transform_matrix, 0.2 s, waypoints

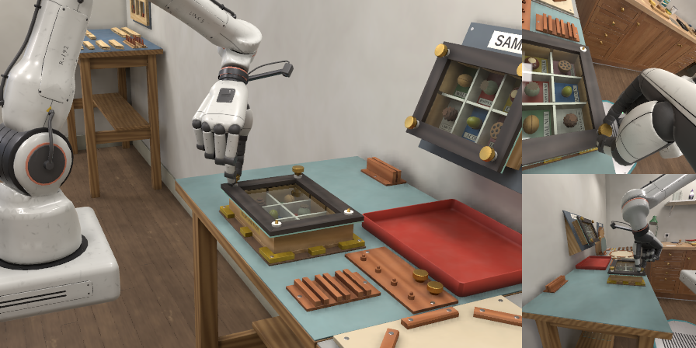R 470 81 96, 2 0 -100, -60 -80 -1, 8, tips 20 47 176, 22 88 178, 10 64 89, -14 61 80, -31 60 72. Base. Camera 14 -1145 555, 37 87 -33, 92 -39 1
matrix: 0.801 -0.598 0.021 0.470 -0.598 -0.801 0.001 0.081 0.017 -0.013 -1.000 0.096; gripper: 0.008; thumb: 0.020 0.047 0.176; index: 0.022 0.088 0.178; middle: 0.010 0.064 0.089; ring: -0.014 0.061 0.080; little: -0.031 0.060 0.072
base: 0.000 0.000 0.000

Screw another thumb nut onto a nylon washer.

matrix: 0.458 -0.889 0.016 0.470 -0.889 -0.458 0.003 0.081 0.005 -0.016 -1.000 0.094; gripper: 0.000; thumb: 0.024 0.065 0.170; index: 0.025 0.069 0.172; middle: 0.009 0.064 0.088; little: -0.031 0.060 0.073
